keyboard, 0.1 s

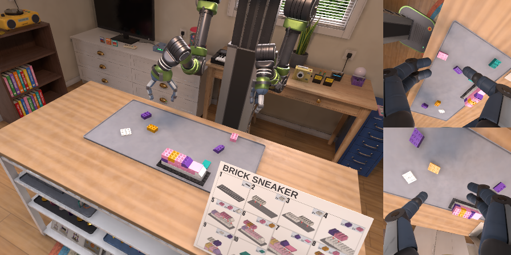R -88 582 957, 2 100 1, 100 -2 2, 77, tips 0 -48 146, 12 46 146, -12 46 146. L 330 582 922, 0 100 3, -4 3 -100, 56, tips 0 37 135, 12 -36 136, -12 -36 135. Base. Camera 1662, 5 61 79, 100 -8 0

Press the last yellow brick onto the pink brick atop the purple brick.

R> a1 L> a1 x1 B 1 -16 0.0
